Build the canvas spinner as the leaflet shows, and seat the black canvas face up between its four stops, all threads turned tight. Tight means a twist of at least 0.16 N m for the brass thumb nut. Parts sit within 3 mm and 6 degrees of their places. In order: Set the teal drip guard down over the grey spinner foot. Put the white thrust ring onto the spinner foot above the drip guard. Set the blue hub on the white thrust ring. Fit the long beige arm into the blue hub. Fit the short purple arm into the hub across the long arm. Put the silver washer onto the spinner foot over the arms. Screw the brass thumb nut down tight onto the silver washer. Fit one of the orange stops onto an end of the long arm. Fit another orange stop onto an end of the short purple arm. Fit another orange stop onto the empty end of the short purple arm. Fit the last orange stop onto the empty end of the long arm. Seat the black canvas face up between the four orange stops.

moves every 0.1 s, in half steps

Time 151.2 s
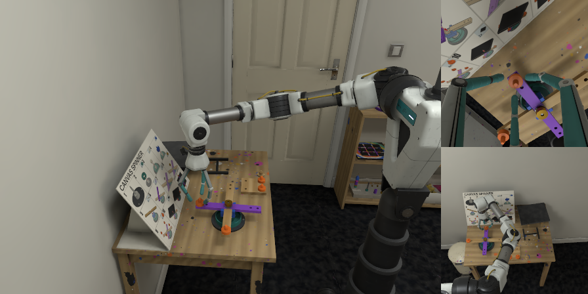C530 R476698499500600500596500527050t500469699i527516699m473516700e553626545

R554434543500498500500
R579468565e554510593
R593498577e568520600
R596518580e577526595
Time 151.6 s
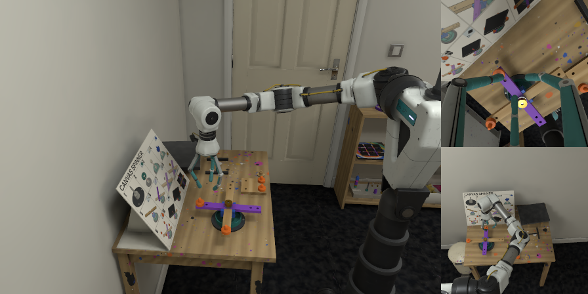C530 R487691508499600500596501528050t500469699i527516699m473516700e560625559

R595524578
R595528578499498497500
R595528578
R597528579
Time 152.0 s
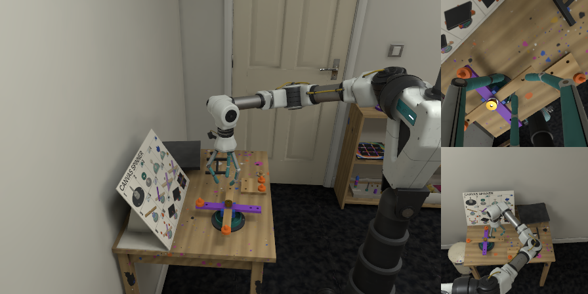C530 R503696522500600500596500528050t500469699i527516699m473516700e575628575

R597528579500498500500
R597528579
R595528578
R595528578501498498500
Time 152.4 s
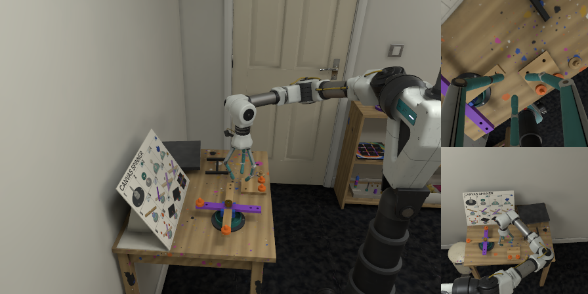C530 R519701536499600500596501529050t500469699i527516699m473516700e592627588

R595528578
R593530577
R587534571500498500500
R572536557
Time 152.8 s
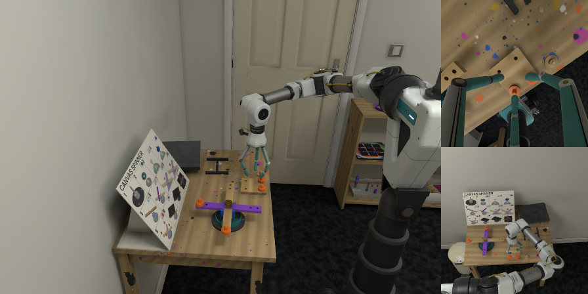C530 R534707550500600500595500530050t500469699i527516699m473516700e609621597

R552534540
R529526522
R513514509
hold
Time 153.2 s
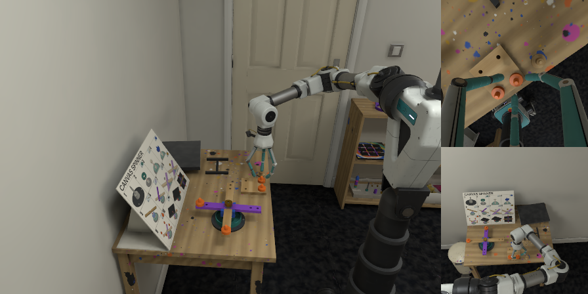C530 R541712556499600500595501531050t500469699i527516699m473516700e616618600

hold
hold
R502514496
R502530496
R504540497501500498500
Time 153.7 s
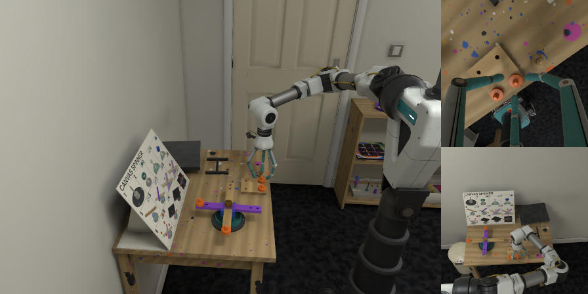C530 R541714556500600500595500530050t500469699i527516699m473516700e616619600

R502538496
R502526496
hold
hold
